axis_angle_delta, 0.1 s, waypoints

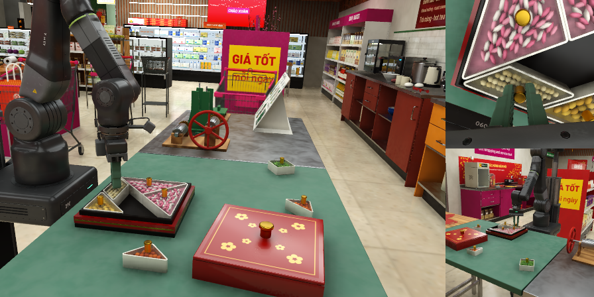R 323 -95 877, 0 0 -100, 49 -87 0, 14. Base. Camera 671 -900 1238, -9 95 -29, 99 11 5

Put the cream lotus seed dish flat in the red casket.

position: -0.1 0.0 0.0; rotation: 0.25 0.17 0.95 0.4; gripper: 3.7
base: 0.0 0.0 0.0
